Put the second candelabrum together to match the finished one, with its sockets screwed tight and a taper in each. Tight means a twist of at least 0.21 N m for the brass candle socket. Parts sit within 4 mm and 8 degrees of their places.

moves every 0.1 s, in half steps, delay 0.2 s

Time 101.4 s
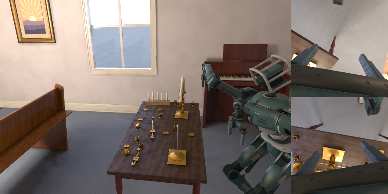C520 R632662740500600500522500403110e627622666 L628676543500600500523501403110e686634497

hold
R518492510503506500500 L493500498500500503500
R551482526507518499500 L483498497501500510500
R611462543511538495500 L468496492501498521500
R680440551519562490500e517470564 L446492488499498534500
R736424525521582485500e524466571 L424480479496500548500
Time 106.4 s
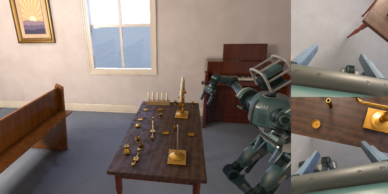C520 R620676699459591490477500597110e696651750 L648677503459590490477500597110e734659485

hold
R500492500e497494500 L499494501e500492500
R500476500e497478500 L500478500e500476500
R500462500e497464500 L500462500e499462499
R500454500e497458500 L501454501e497458500
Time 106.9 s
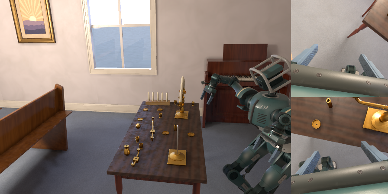C520 R620675699459591490477500597110e696650750 L647675503459590490477500597110e734657485

R500454500e496460501 L500454500e497458500
R500462500e500460500 L500462500e500460500
R500478500e504466499 L500478500e503470500
hold
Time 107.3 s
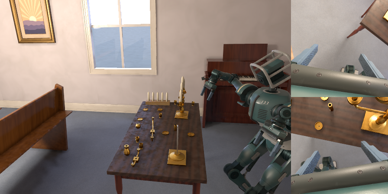C520 R620664699459591490478501597110e695641750 L648665503459591490477500597110e734648485

L500500500
R500500500
hold
hold
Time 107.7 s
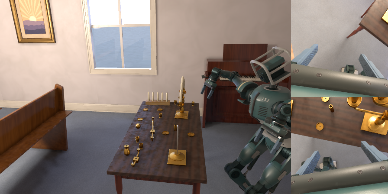C520 R620663699459591490477500597110e696639750 L648664503459591490477500597110e734646485

B501499498
B504496491
B508492481
B512488470
B516484461
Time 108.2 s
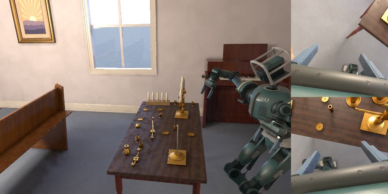C520 R620663703458591491480500598110e698639752 L642664506458590492480500598110e728646486

B519480452
B522477444
B524474438
B526471432
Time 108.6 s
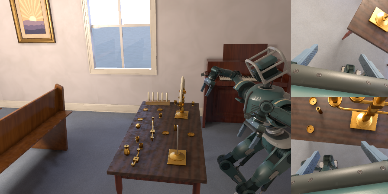C520 R623663723458591497494500600110e707639760 L617664525457590498494500600110e699646493

B528469427
B529468424
B530467422
B530467421
